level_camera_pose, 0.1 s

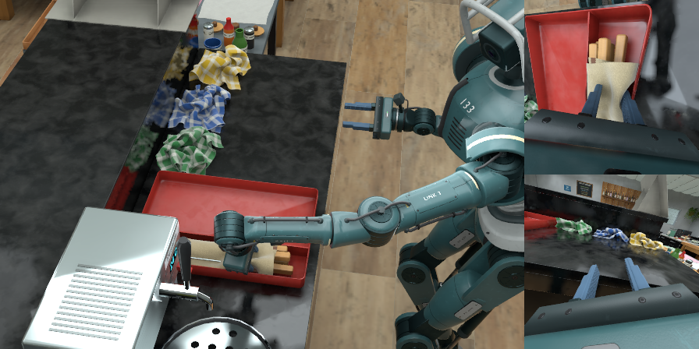R 253 1326 1715, -99 2 15, 13 -42 90, 47. L -11 1310 1168, 20 88 42, -23 46 -86, 34. Base. Camera 1359, 1 67 74, 100 -1 0
R563832679401502515513458590047 L497828542520588542477546414034 B500500500

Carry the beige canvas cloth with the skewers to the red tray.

L497827542520588542477546414034
